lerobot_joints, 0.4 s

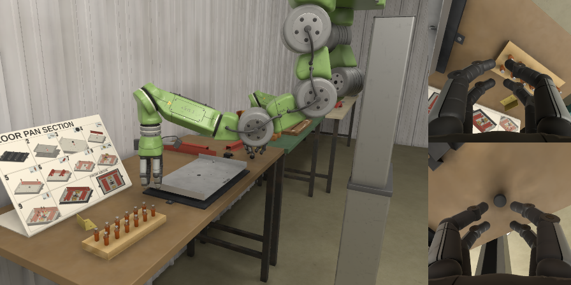R joints 28 -29 69 54 141 116 -127, 401 -366 893, 0 -1 -100, -49 -87 1, 33, tips 18 -25 147, 18 25 146, -18 25 147, -18 -25 147. L joints 20 -13 60 62 54 -140 -27, 464 340 971, 0 0 -100, -50 87 0, 13, tips 19 15 147, 18 -14 147, -18 -15 146, -18 14 147. Torso joints 825. Base. Camera -121 1062 1352, 45 -85 -27, -88 -47 2
{"right_j1.pos": 27.5, "right_j2.pos": -28.8, "right_j3.pos": 68.7, "right_j4.pos": 54.4, "right_j5.pos": 141.1, "right_j6.pos": 115.7, "right_j7.pos": -127.0, "right_grip.pos": 26, "right_thumb_x.pos": 18.5, "right_thumb_y.pos": -24.7, "right_thumb_z.pos": 146.6, "right_index_x.pos": 18.4, "right_index_y.pos": 24.6, "right_index_z.pos": 146.4, "right_middle_x.pos": -18.4, "right_middle_y.pos": 25.2, "right_middle_z.pos": 146.8, "right_ring_x.pos": -18.4, "right_ring_y.pos": -25.1, "right_ring_z.pos": 146.9, "left_j1.pos": 20.4, "left_j2.pos": -13.5, "left_j3.pos": 60.4, "left_j4.pos": 61.7, "left_j5.pos": 53.8, "left_j6.pos": -139.7, "left_j7.pos": -26.7, "left_grip.pos": 10, "left_thumb_x.pos": 18.6, "left_thumb_y.pos": 15.0, "left_thumb_z.pos": 146.9, "left_index_x.pos": 18.4, "left_index_y.pos": -14.2, "left_index_z.pos": 146.6, "left_middle_x.pos": -18.4, "left_middle_y.pos": -14.7, "left_middle_z.pos": 146.4, "left_ring_x.pos": -18.4, "left_ring_y.pos": 14.4, "left_ring_z.pos": 146.8, "t1.pos": 825.1, "forward.pos": 0.0, "left.pos": 0.0, "turn_left.pos": 0.0}

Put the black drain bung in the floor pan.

{"right_j1.pos": 27.7, "right_j2.pos": -27.1, "right_j3.pos": 64.7, "right_j4.pos": 53.6, "right_j5.pos": 143.5, "right_j6.pos": 111.1, "right_j7.pos": -124.8, "right_grip.pos": 27, "right_thumb_x.pos": 18.4, "right_thumb_y.pos": -24.8, "right_thumb_z.pos": 146.6, "right_index_x.pos": 18.4, "right_index_y.pos": 24.7, "right_index_z.pos": 146.4, "right_middle_x.pos": -18.4, "right_middle_y.pos": 25.3, "right_middle_z.pos": 146.7, "right_ring_x.pos": -18.4, "right_ring_y.pos": -25.2, "right_ring_z.pos": 146.8, "left_j1.pos": 20.4, "left_j2.pos": -13.5, "left_j3.pos": 60.4, "left_j4.pos": 61.7, "left_j5.pos": 53.8, "left_j6.pos": -139.8, "left_j7.pos": -26.7, "left_grip.pos": 11, "left_thumb_x.pos": 18.6, "left_thumb_y.pos": 15.1, "left_thumb_z.pos": 146.2, "left_index_x.pos": 18.4, "left_index_y.pos": -14.3, "left_index_z.pos": 146.7, "left_middle_x.pos": -18.4, "left_middle_y.pos": -15.3, "left_middle_z.pos": 146.7, "left_ring_x.pos": -18.4, "left_ring_y.pos": 15.2, "left_ring_z.pos": 146.3, "t1.pos": 825.2, "forward.pos": 0.1, "left.pos": 0.0, "turn_left.pos": 0.0}
